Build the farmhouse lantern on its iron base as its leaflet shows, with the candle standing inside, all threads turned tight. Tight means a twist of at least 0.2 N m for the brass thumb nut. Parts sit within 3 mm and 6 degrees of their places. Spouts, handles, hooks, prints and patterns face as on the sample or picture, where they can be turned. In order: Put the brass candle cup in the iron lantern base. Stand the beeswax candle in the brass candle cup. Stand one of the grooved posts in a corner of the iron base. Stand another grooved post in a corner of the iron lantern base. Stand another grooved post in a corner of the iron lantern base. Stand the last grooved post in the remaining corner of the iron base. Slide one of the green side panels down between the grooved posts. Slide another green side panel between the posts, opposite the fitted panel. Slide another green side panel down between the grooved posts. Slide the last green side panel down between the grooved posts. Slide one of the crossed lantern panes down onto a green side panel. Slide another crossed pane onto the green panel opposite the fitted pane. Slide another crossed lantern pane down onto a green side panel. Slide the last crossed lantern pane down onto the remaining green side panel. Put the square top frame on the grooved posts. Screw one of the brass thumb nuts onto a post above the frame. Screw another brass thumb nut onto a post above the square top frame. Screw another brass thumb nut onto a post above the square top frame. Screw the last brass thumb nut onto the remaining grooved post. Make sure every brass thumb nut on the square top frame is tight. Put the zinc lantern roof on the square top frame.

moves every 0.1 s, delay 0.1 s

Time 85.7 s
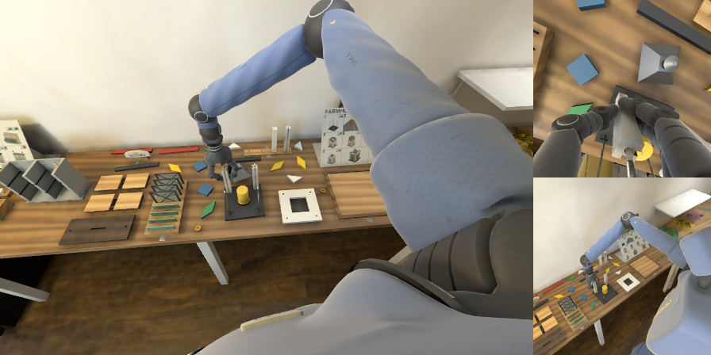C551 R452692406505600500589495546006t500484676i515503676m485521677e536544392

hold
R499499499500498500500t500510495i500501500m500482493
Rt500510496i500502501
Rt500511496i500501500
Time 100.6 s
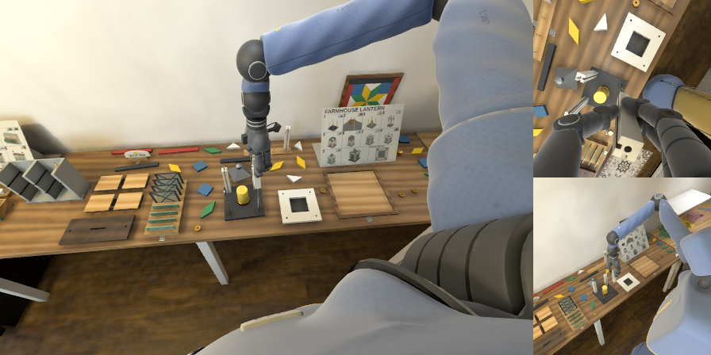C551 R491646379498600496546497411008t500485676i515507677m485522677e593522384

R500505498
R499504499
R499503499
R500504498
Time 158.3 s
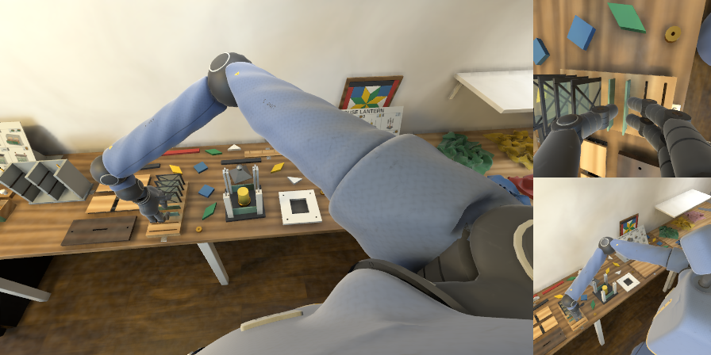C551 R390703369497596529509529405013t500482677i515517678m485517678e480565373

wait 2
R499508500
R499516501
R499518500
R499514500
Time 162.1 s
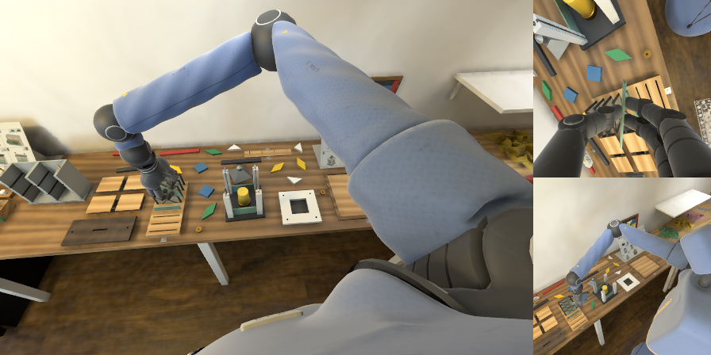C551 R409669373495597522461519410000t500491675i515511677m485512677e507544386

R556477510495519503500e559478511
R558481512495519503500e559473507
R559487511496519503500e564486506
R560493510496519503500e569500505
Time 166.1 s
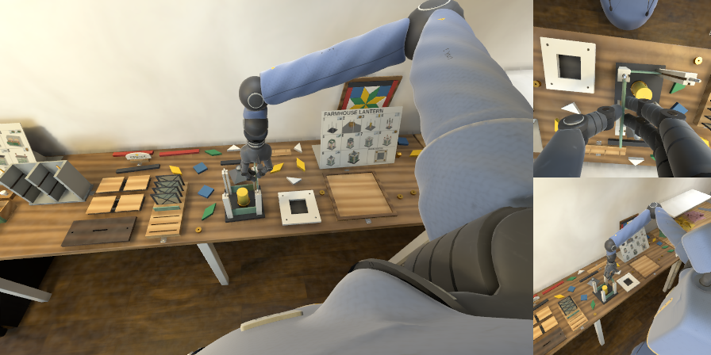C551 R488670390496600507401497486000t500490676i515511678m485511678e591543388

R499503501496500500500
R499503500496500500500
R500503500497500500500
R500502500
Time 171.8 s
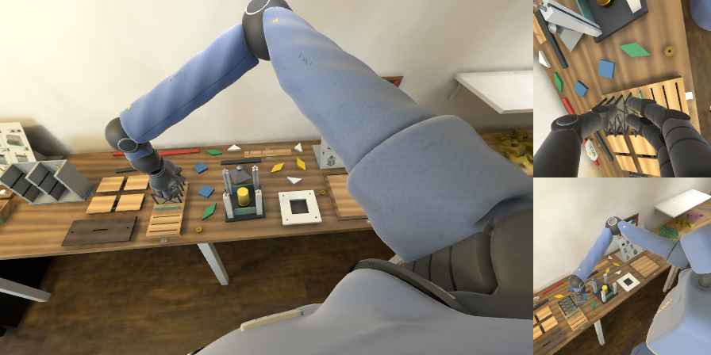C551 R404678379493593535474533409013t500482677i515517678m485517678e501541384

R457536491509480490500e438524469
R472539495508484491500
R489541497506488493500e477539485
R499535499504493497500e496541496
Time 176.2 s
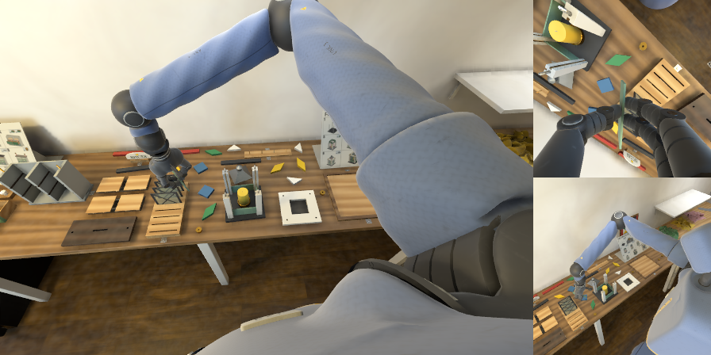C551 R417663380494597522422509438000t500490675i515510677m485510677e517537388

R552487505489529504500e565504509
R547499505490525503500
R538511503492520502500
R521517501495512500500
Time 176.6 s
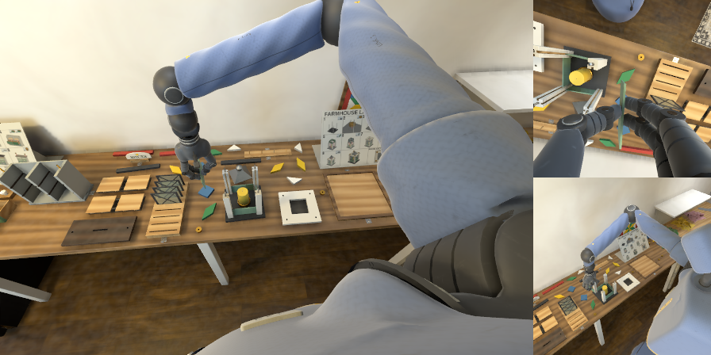C551 R439658383493599510403496474000t500490675i515510677m485510677e545537393

R506517499
R499511498
hold
hold
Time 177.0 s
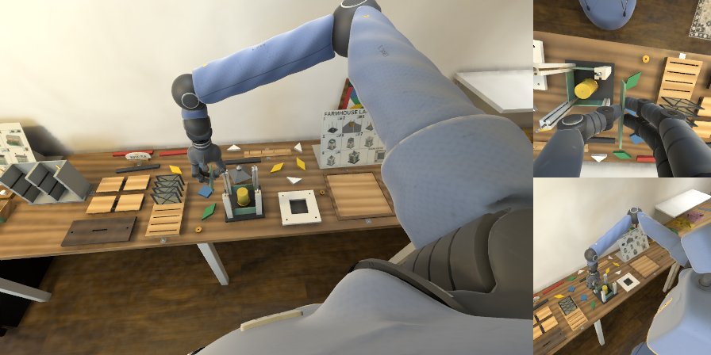C551 R444665383494600506401495485000t500490675i515510677m485510677e550543393

hold
hold
hold
hold
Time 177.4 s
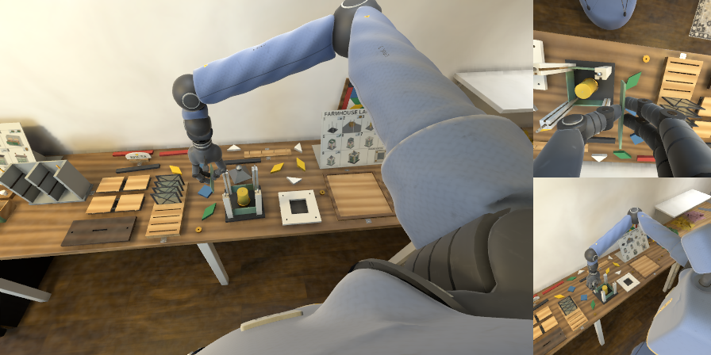C551 R445665383494600506401495485000t500490675i515510677m485510677e550543393

hold
R498499498
R498498498
R498498498
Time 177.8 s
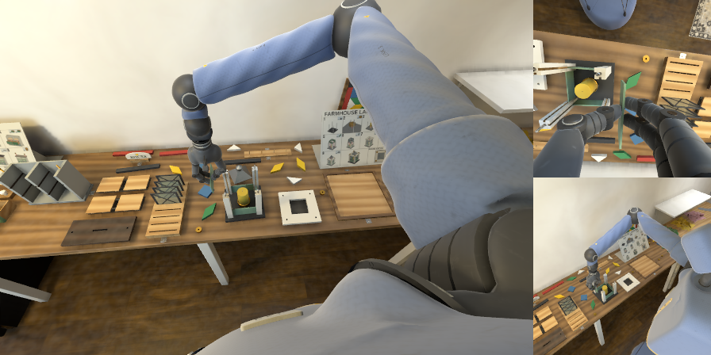C551 R445665383494600506401495485000t500490675i515510677m485510677e550543393

hold
hold
hold
R507500499500500501500
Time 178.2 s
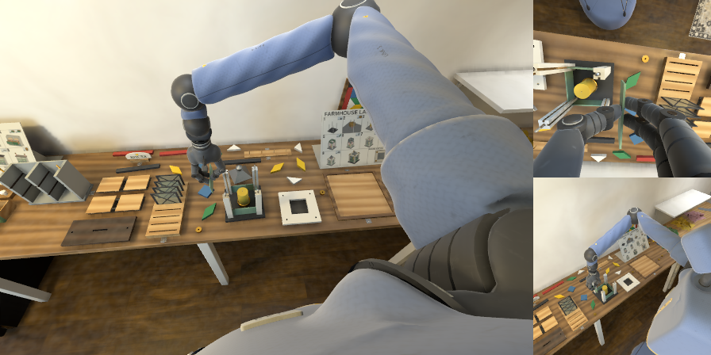C551 R444665383494600506401495485000t500490675i515510677m485510677e550543393

R515501500
R521502502501500502500e524502499
R521502502
R519502502500500501500
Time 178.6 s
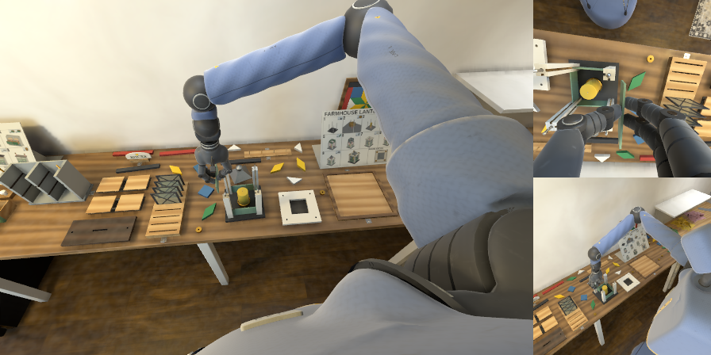C551 R451666384492599507401493485000t500490675i515510677m485510677e557544393

R514502500500500501500
R507500500
hold
hold
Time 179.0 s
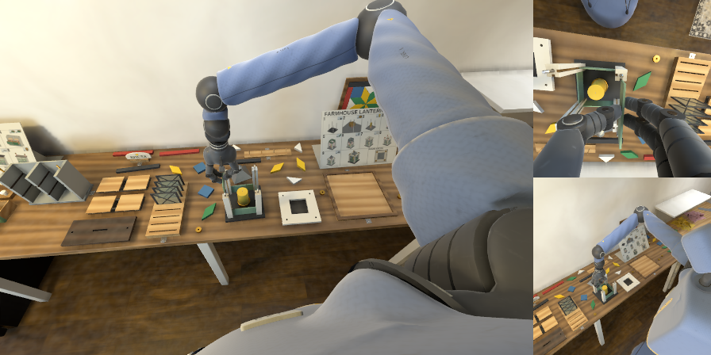C551 R456667385490599507402491485000t500490675i515510677m485510677e564545393

hold
hold
R501499499
R502499499
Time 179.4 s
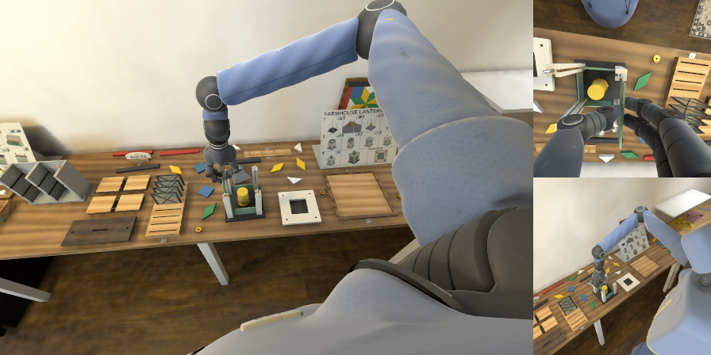C551 R456667385490599507402491485000t500490675i515510677m485510677e564545393

hold
hold
hold
R499500498
R499502498
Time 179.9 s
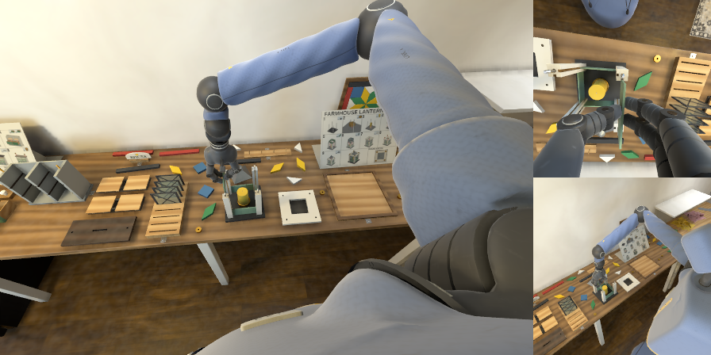C551 R456667385490599507402491485000t500490675i515510677m485510677e565545393

R499504499499500501500
R499504499
R500503499
R500503498
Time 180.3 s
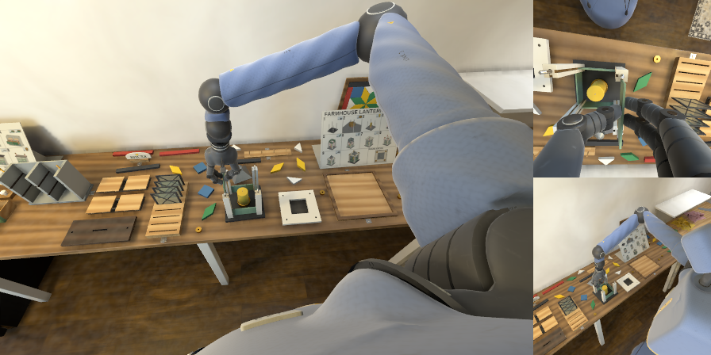C551 R456669385489599506402490485000t500490675i515510677m485510677e565546393

R500503497
R499503498499500500500t500514493i500486494m500486493
R499503500497500499500
R499503501496500499500
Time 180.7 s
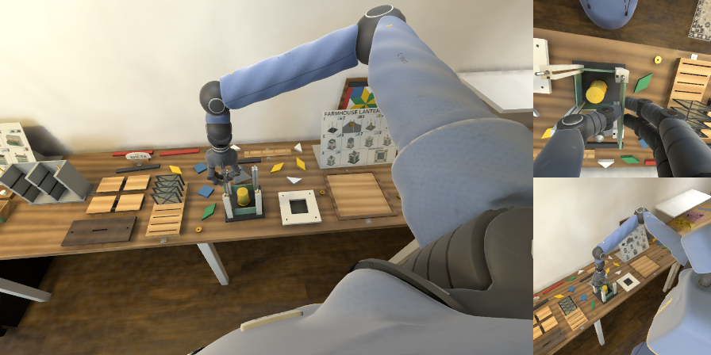C551 R456671385490599504402491485000t500489675i515510677m485510677e565548393

R499502501496500500500
R499503501497500500500
R499503500498500499500
hold
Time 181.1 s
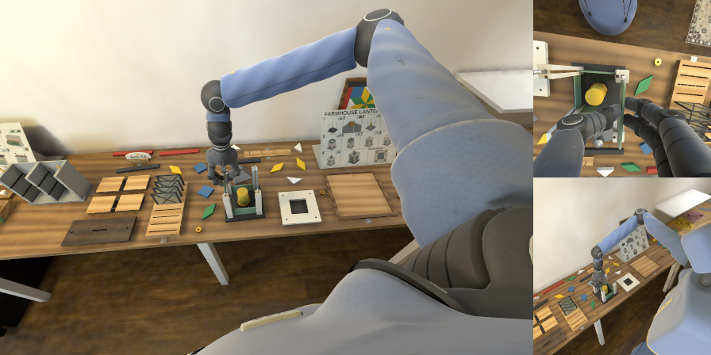C551 R456673386491600499402491485000t500489675i515510677m485510677e565549393

R499499498500500500500
R500499498
hold
R500500499t500513494i500488495m500487495
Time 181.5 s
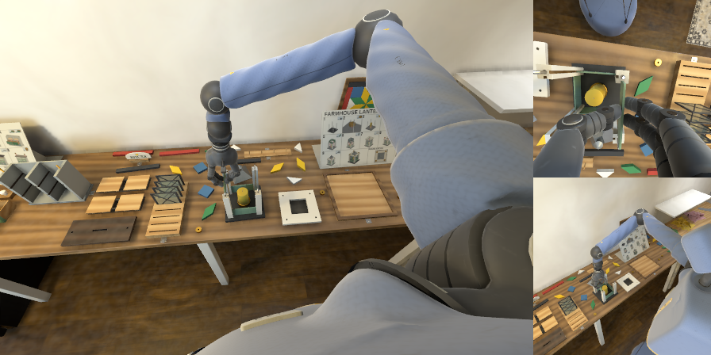C551 R456673386491600499401491485000t500489675i515510677m485510677e565550393

R499509499t500509496i500491496m500490496e497504501
R499521498500500498500t500507497i500492497m500492497
R498528498501500492500t500506498i500494498m500493497
R497530498503500486500t500505498
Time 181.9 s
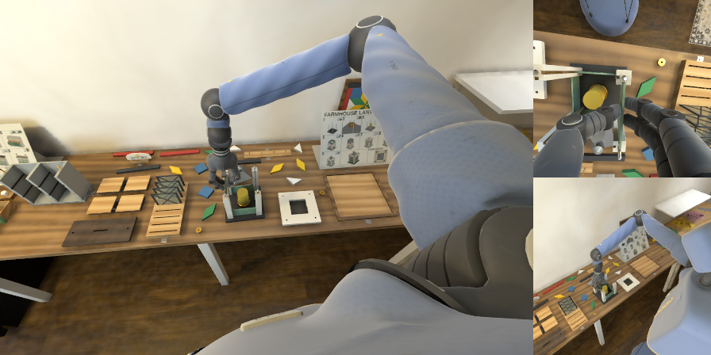C551 R456681386494600498401494486000t500489675i515510677m485510677e562553393

R495529498503500483500t500504499i500495498m500494498
R495529498503500482500m500495498e431512496
R497529498503500481500i500496498e429514492
R497528498504500482500m500496498e430518488
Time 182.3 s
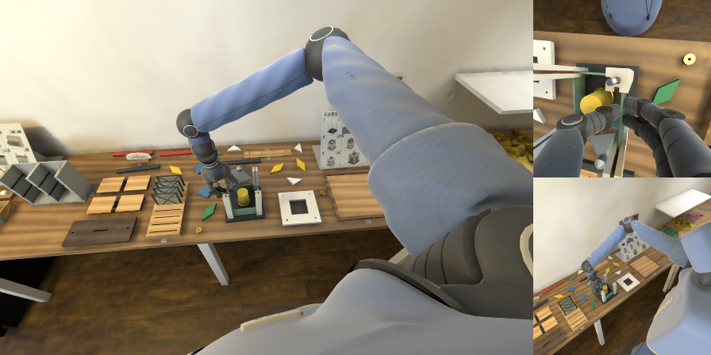C551 R455695385519598502403519486000t500487677i515510677m485510677e537558393

R498529498503500486500t500505498i500497499e439513487
R498528498502499491500t500505498e448502487
R499521499502499495500m500496499e464499490
R500511500e480498494
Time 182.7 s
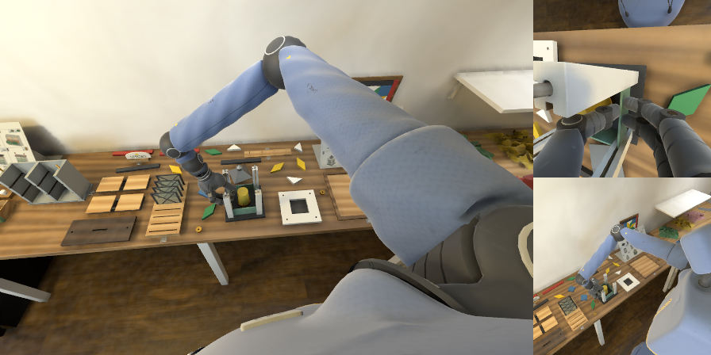C551 R456707385536593505408536486002t500487677i515511677m485510677e512561387

R501505499m500497499e491499497
R500500499i500497499e498501499
Re499505500
hold
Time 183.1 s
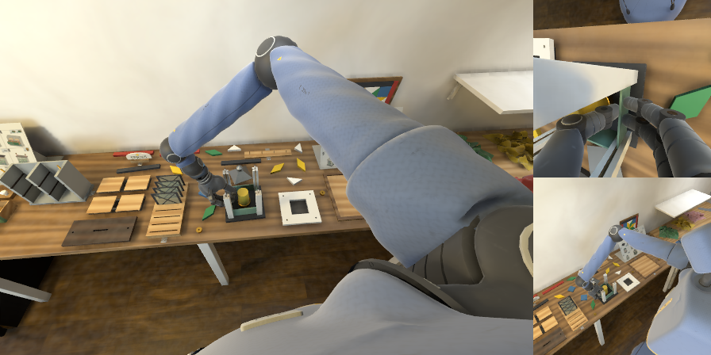C551 R455709386537593505408537486001t500486677i515510677m485510677e507560386

hold
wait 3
R500499499
hold
hold
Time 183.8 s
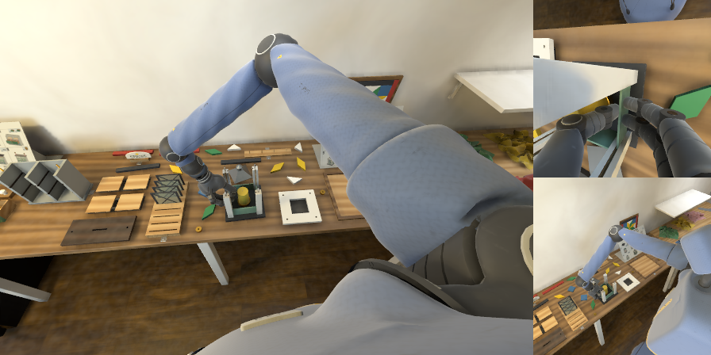C551 R455708386537593505408537486002t500486677i515510677m485510677e507559386

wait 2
Rt500503499i500499500m500499500
Rt500500499i500499500m500499500
Rt500498500i500502500m500502500
Rt500498500i500503500m500503500
Rt500497500i500504500m500504500
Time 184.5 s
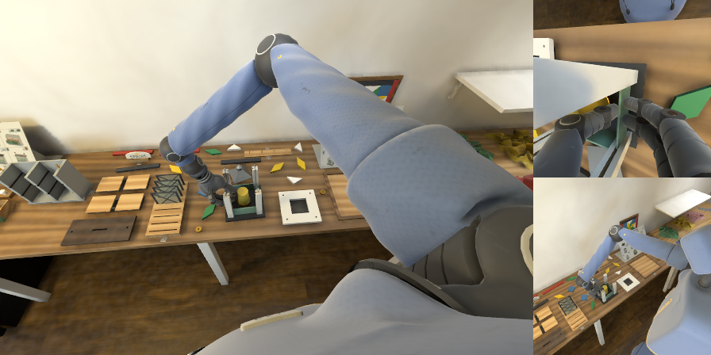C551 R456709386537593505408537486005t500484677i515511677m485511677e507559386

hold
R499498498i500503500m500503500
Ri500502501m500502501
R499492499i500502501m500502501
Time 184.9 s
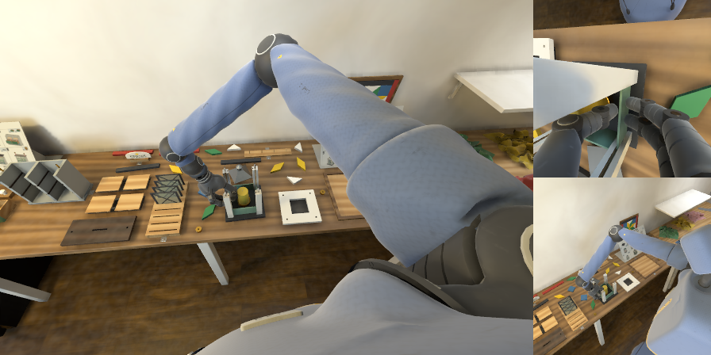C551 R455708385537593505408537486011t500482677i515515677m485515677e507559386

R500481499
R500467499499500503500m500501500
R501453499499501507500
R503443499499501509500e542461510
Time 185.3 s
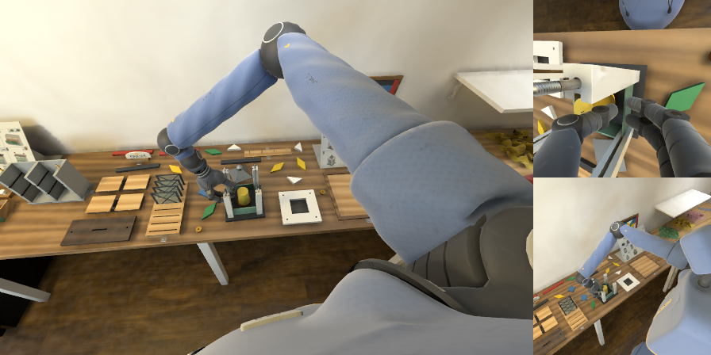C551 R456698385533594505407534486013t500481677i515516678m485516678e511554387

R503439499498500511500e548456508
R500439499497496511500
R496442499498490510500
R482456499499482507500
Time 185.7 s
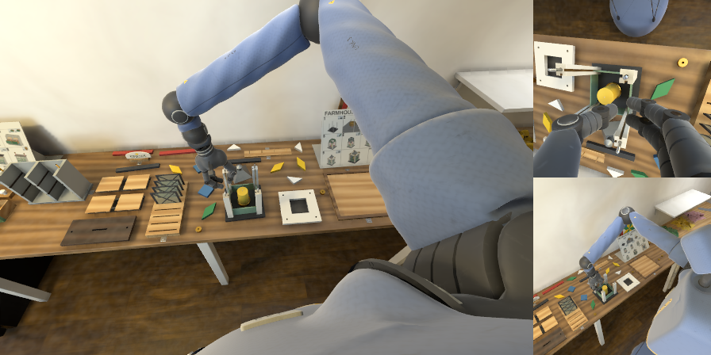C551 R455672386517598504403518481013t500481677i515516678m485517678e531535391

R463476499500474503500e482481495
R449492498502469501500e458489492
R443501498503468500500e451494490
R444507498504467500500
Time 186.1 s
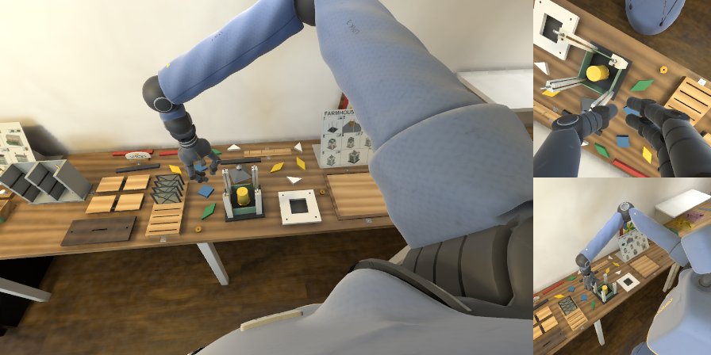C551 R438664386509599510418514444013t500481677i515516678m485517678e526525389

R446511499504467500500
R448515498505468499500
R448518498506468498500e447507482
R448521498506468497500e447510480
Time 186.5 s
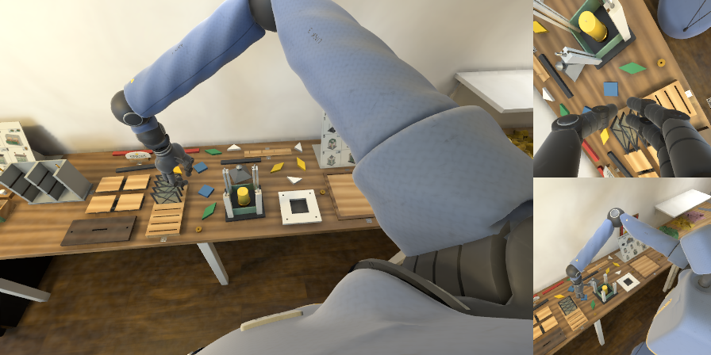C551 R415670386504598520455519413013t500481677i515516678m485517678e505526383

R448522498506469497500e455521483
R453524499506472497500e465530487
R461524499506476497500e470531488
R474524499505483498500e481534493
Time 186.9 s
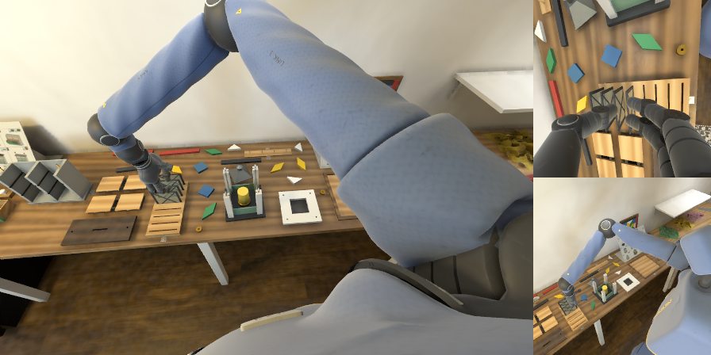C551 R394680386499596528498528404013t500481677i515516678m485517678e485534375

R488523498e493535499
R498517499501498501500
R501507500
hold
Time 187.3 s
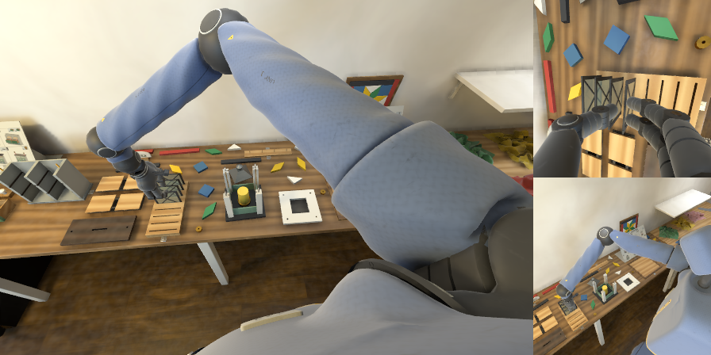C551 R389688386497595531509531405013t500481677i515516678m485517678e480544373

hold
hold
hold
hold
R499509503
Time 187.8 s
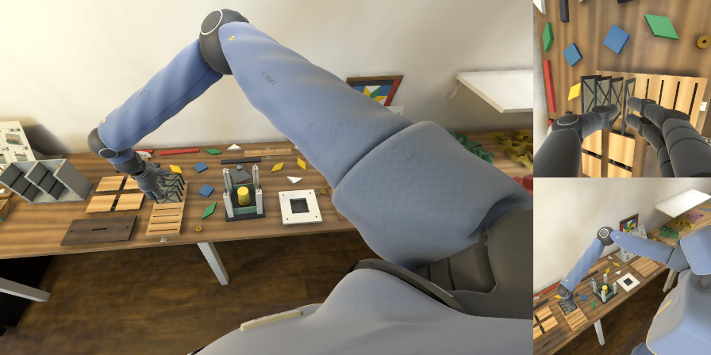C551 R388688386497595531509531405013t500481677i515516678m485517678e480545374

R497518506
R498520503500501499500e498526499
R499516500e502531501
R500510499500500500500
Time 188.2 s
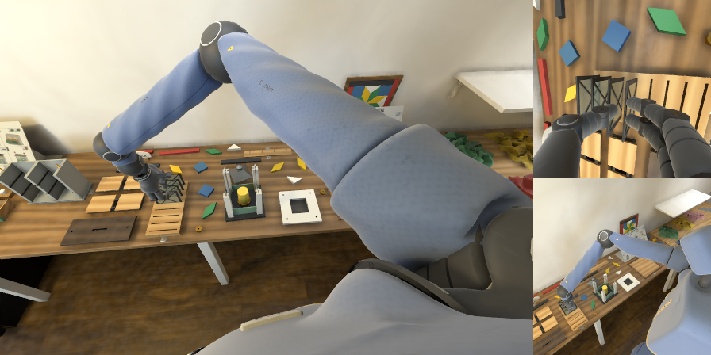C551 R388695388497595530509530405013t500481677i515516678m485517678e479551373

hold
hold
Rt500505499i500496500m500496500
Rt500506499i500495500
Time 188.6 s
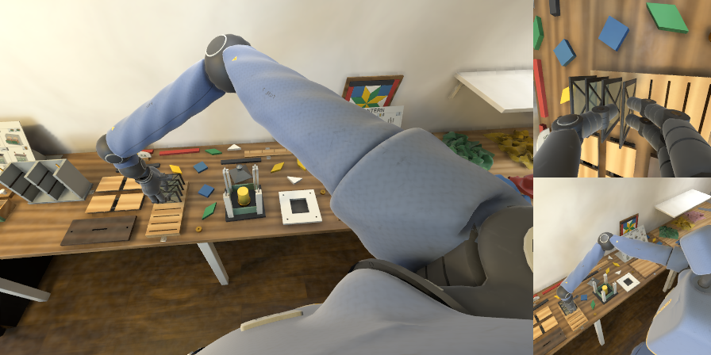C551 R388697388497595530508530405013t500482677i515517678m485517678e480556374

Rt500506500i500495500m500495500
Rt500504500i500500499m500501500
Rt500504500i500501499m500501500
Rt500506498i500493498m500494498
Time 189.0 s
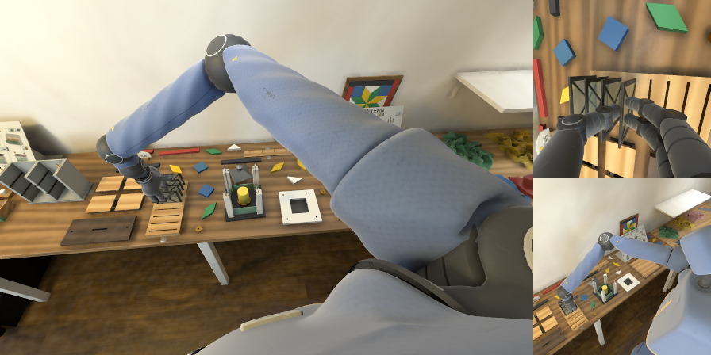C551 R388697388497595530509530405004t500488677i515514679m485514678e480556374

Rt500511494i500486495m500487495
Rt500516491i500482493m500483493
R500497499t500516491
R500487499
R500475499
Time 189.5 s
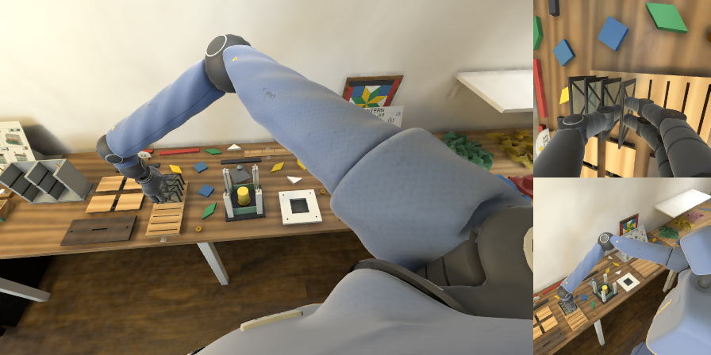C551 R388697388497595530509530405000t500490676i515512678m485513677e480556374

R499463500499500500500
R499454500498500500500
R504448498496499500500e516467507
R510444496495499500500e523464509
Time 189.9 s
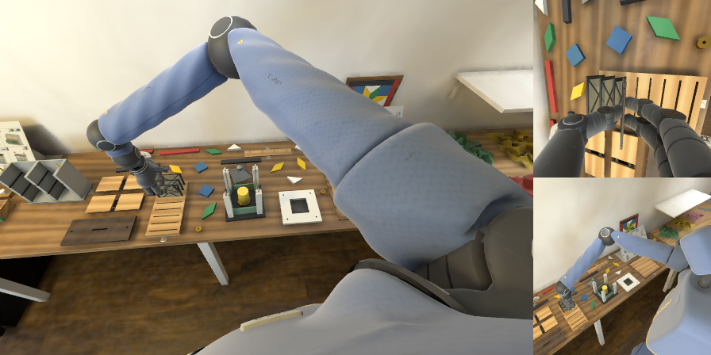C551 R388683388497596528508529405000t500491675i515512678m485512677e484547376

R523447493494499500500e534467513
R536455489494499500500e542471515
R546462488494499500500
R551469486494499500500
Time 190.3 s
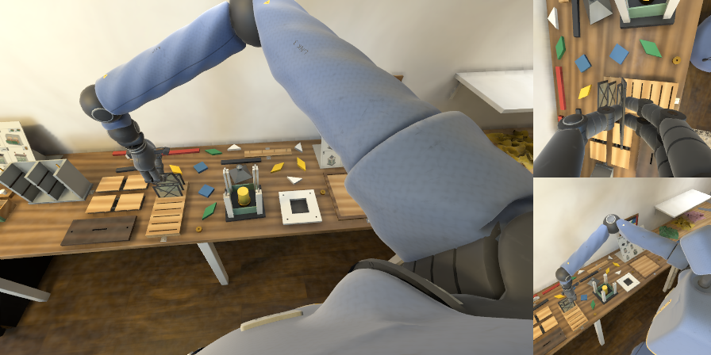C551 R398662385496598521510521403000t500491675i515512678m485512677e499531382

R552472485493499500500
R552474484493499499500e555485511
R554478484494499499500e554486508
R555482483494499500500e559491507
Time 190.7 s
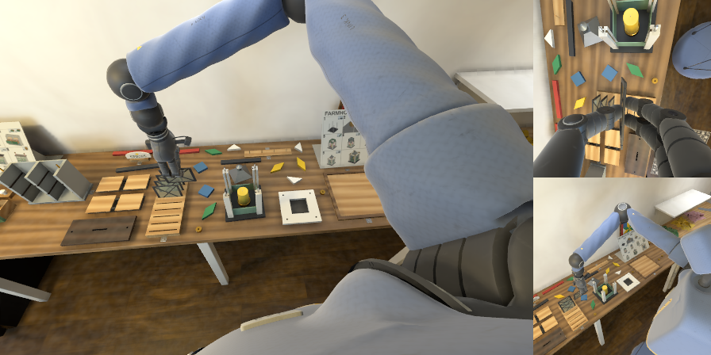C551 R420649379495599513512513402000t500491675i515512678m485512677e522523388

R556487483494499500500e562496506
R558492483493499499500e559499503
R558496483493499499500
R557499483494499500500
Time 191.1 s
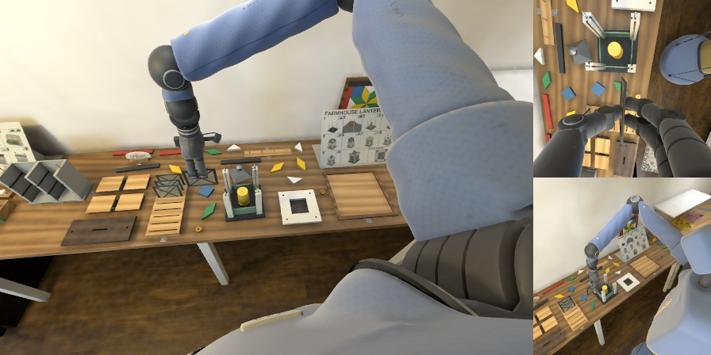C551 R445644373494600505513505401000t500491675i515512678m485512677e548519390

R556501483494500500500
R554502484494500500500e557508493
R548506485495499499500
R538510487496499499500
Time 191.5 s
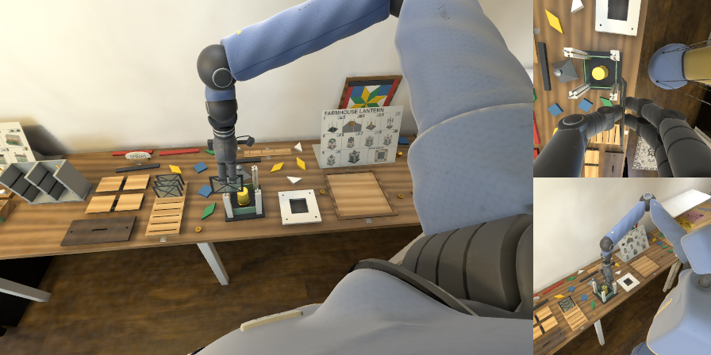C551 R469644366493600497514498401000t500491675i515512678m485512677e575521388

R522516492
R508518497
R500511499t500514494m500485494
hold
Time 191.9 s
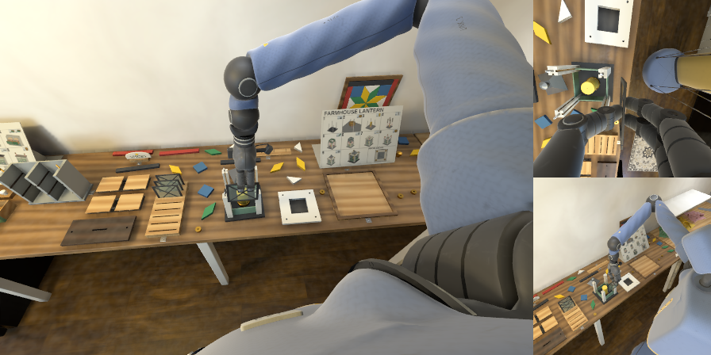C551 R480651363493600493515494401000t500491675i515512678m485512677e584527387

R500498498500500500500
hold
hold
R499499498
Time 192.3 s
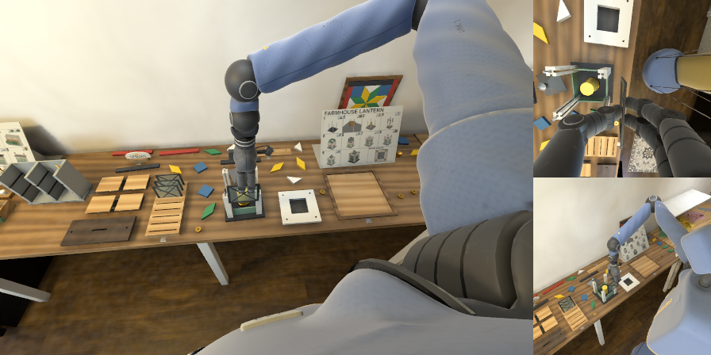C551 R481651363494600493515494401000t500491675i515512678m485512678e585528387

hold
hold
R498499499
R498499498
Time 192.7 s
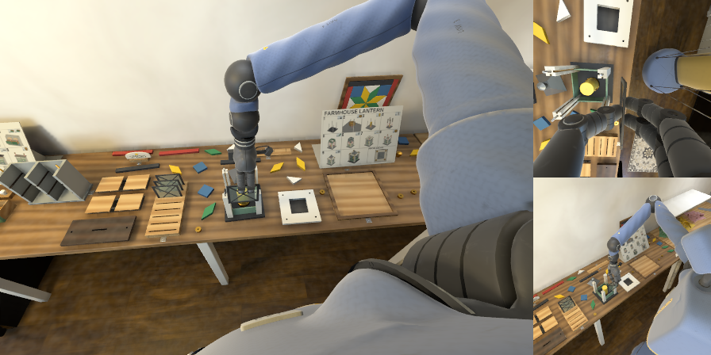C551 R480652363494600493515494401000t500491675i515512678m485512678e585528387

hold
hold
R499498499
hold
R498499503
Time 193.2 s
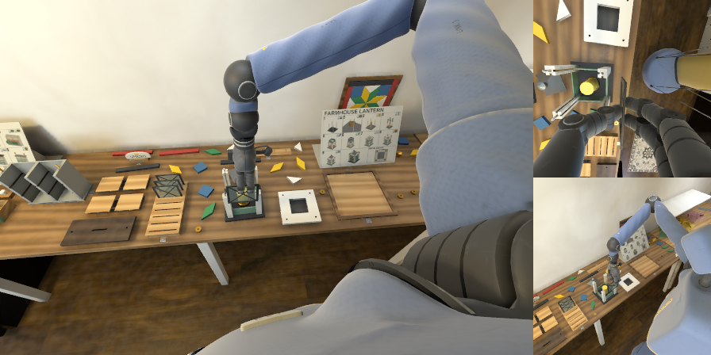C551 R480652363494600493515494401000t500491675i515512678m485512678e584528388

R497501510e503501500
R496502516500500501500e503501499
R495502520
R495502520501501501500
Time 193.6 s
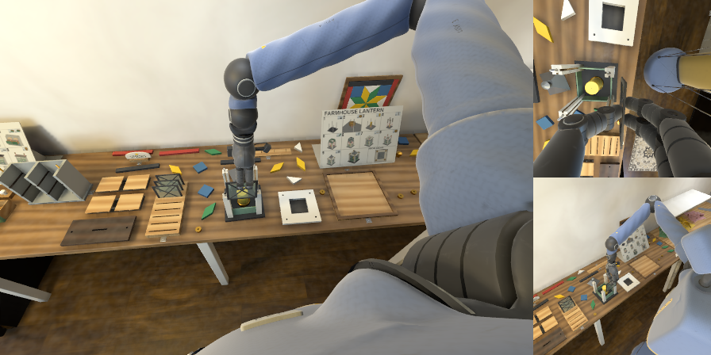C551 R479653369493599493515494401000t500491675i515512678m485512678e584527388

R496501516
R497500510
R498499503
hold
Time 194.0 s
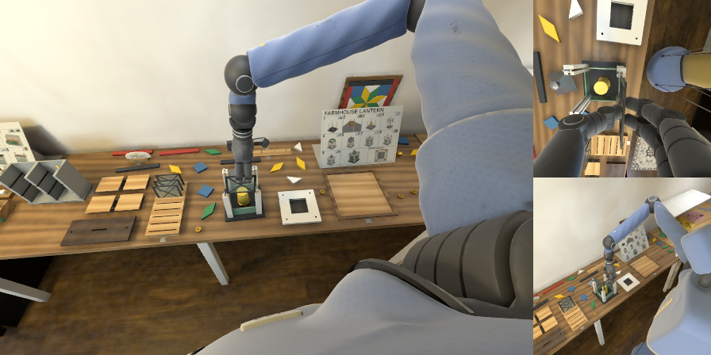C551 R477654375492599493514494401000t500491675i515512678m485512678e584529387

hold
hold
R500498499
R501498499t500513494m500484493
hold
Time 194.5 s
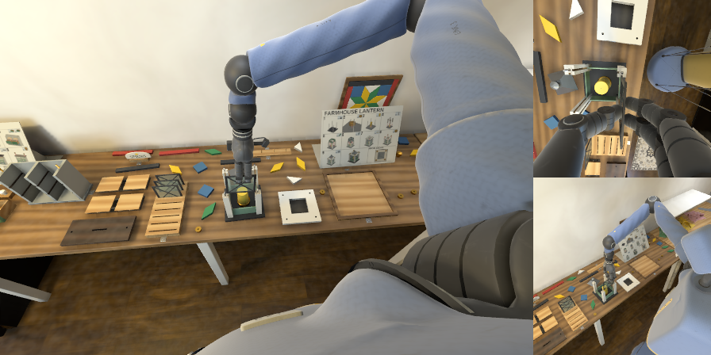C551 R477653375492599493514495401000t500491675i515512678m485512678e584529388

hold
hold
R499499499
R499501499
R500502498
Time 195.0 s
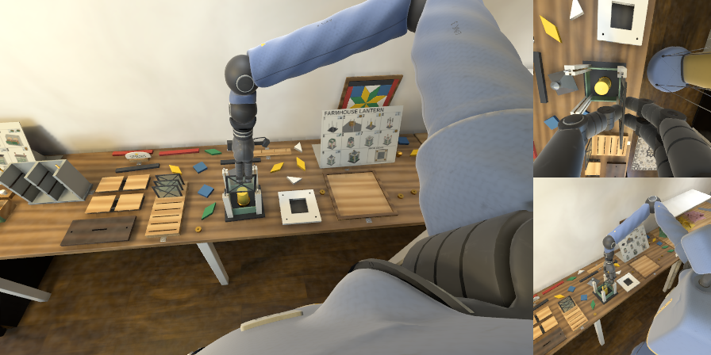C551 R477654376492599493514495401000t500491675i515512678m485512678e584529388

R500503498
R500503499
R500503499
R499503498500499499500
